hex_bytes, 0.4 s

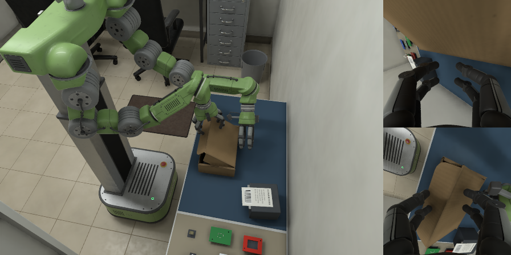R 39 946 749, 18 98 4, 96 -18 23, 65, tips 19 -41 146, 18 40 146, -18 40 147, -18 -41 147. L 196 1015 691, -4 71 -70, 28 68 67, 31, tips 18 24 146, 18 -24 147, -18 -24 147, -18 23 146. Base. Camera 1091, -4 79 62, 100 5 0

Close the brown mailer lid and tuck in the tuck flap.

7FB7FF8028008008007C48008008008008008008008008008008107FD8737EC80F80180880FBFA800800800800800800800800800800800800800800800
